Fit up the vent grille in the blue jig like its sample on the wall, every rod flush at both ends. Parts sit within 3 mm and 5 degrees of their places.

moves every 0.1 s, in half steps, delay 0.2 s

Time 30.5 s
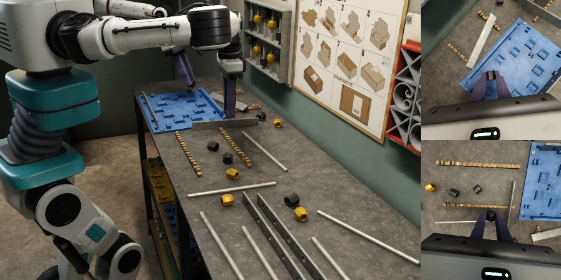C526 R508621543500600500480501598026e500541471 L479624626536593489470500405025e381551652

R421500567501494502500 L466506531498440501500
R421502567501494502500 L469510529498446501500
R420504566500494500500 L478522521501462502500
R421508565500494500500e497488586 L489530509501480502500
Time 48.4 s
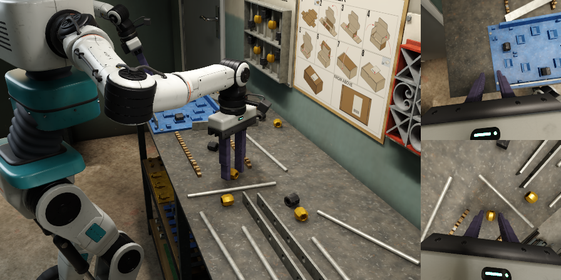C526 R512639482500600500432499427043e464565425 L441624645536593511528500404035e346546660

R500500500500500500460
R500500500500500500460
hold
R500500500500500500474
hold
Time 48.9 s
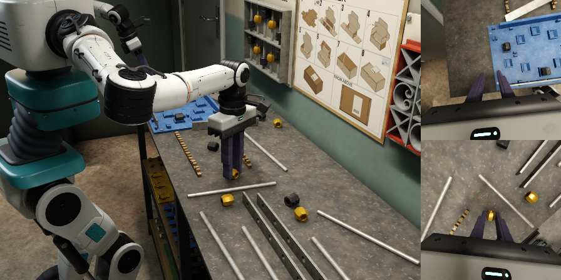C526 R512639482500600500432500427025e464565425 L441624645536593511528500404035e346546660

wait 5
R500476500
R498450501
R497426508502498499500
R491416521500494500500e512500505
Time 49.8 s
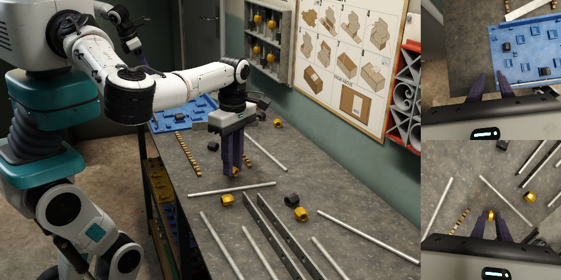C526 R512634482500600500432500427026e463565425 L441624645536593511528500404035e346546660

R476436549500484500500e530492517
R462466579498476501500e549476527
R456484593498474501500
R453492596501474502500
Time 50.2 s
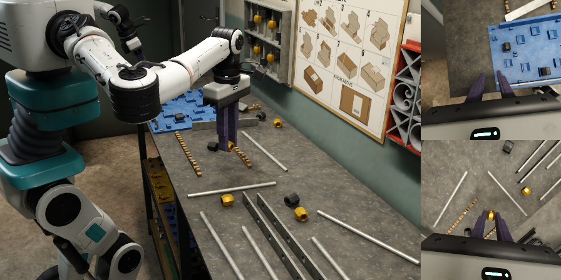C526 R507621492501600500440500420026e469562428 L441623645536593511528500404035e346546660

R451496597503472500500
R452496598503472500500
R454496597501472502500
R454496597501472502500
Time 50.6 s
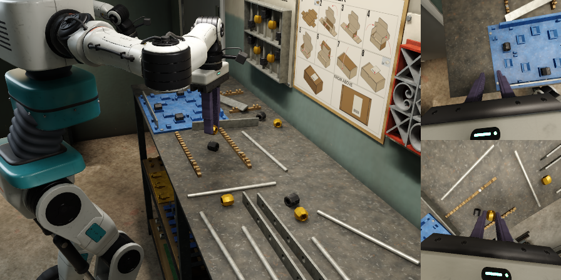C526 R497619513501600499458500409026e484551439 L441624645536593511528500404035e347546660

R452498598501472502500
R452500598501472502500
R452500598504474502500
R454500600504474502500e528466613
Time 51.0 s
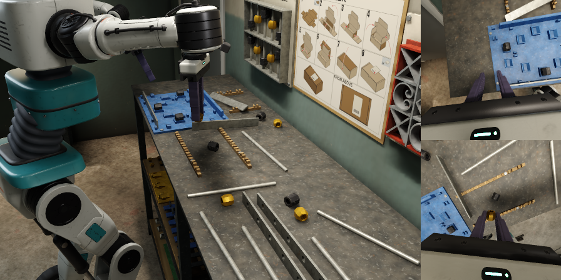C526 R486619534501600498478499402026e497539461 L441624645536593511528500404035e347546660

R452502598501472502500e520470619
R455504599503472500500e510478620
R455506599503472500500
R454506597503472500500
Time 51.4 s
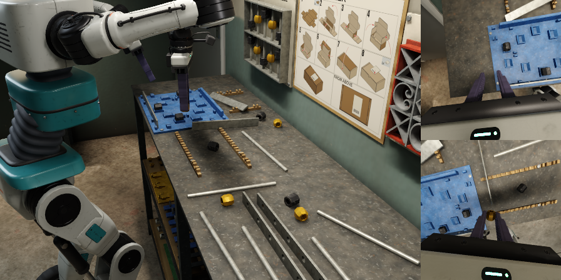C526 R476619555500600499498499400026e502533487 L441624645536593511528500404035e346547660

R454506597501472502500
R455508596501474502500
R458520586503476500500
R466534571503480500500
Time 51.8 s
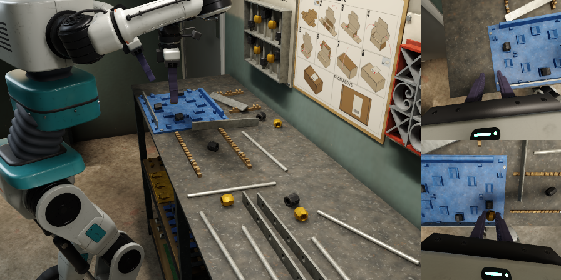C526 R466621576500600499519499402026e499533512 L441624645536593511528500404035e346547660

R483542541503488500500
R496542514
R500526500
hold
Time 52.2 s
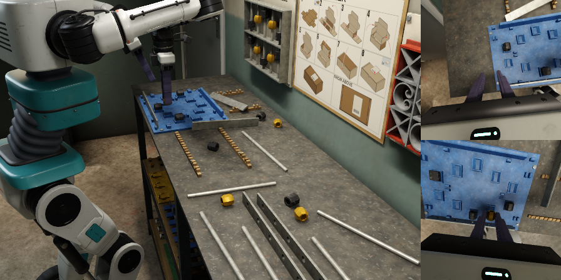C526 R461629586500600500529500404026e496539523 L441624645536593511528500404035e346547660

hold
hold
R503514500499500498500
R504530502e496508511
R501532502
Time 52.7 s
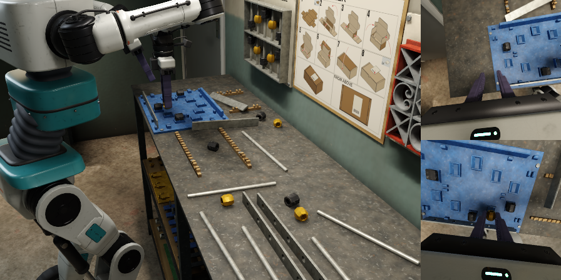C526 R461630586500600500529500404026e496540524 L441624645536593511528500404035e346547660

R500524500
R499514498
hold
R502500499
